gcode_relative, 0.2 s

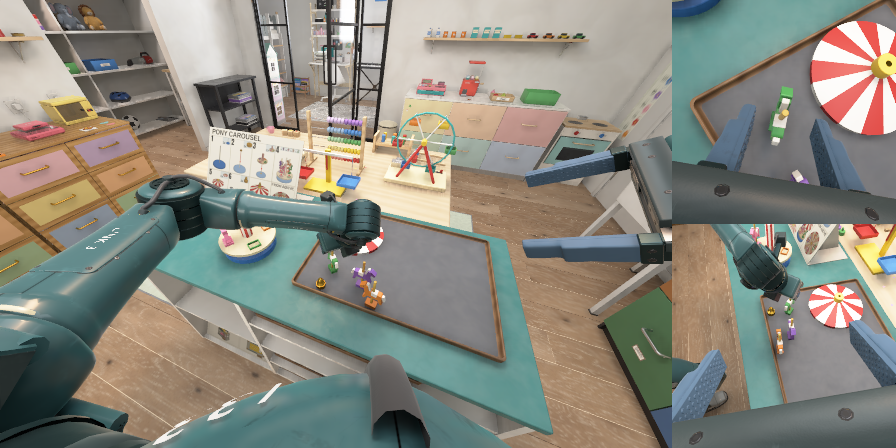R 364 -178 399, 35 73 -58, 94 -29 20, 110. L 511 97 136, 47 34 -82, 58 -82 0, 50. Base. Camera 112 16 559, 74 14 -66, 19 -98 0

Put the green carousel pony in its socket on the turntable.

T2 G91 G1 X7.6 Y3.4 Z-11.0 A0.0 B0.0 C0.0 S23.7
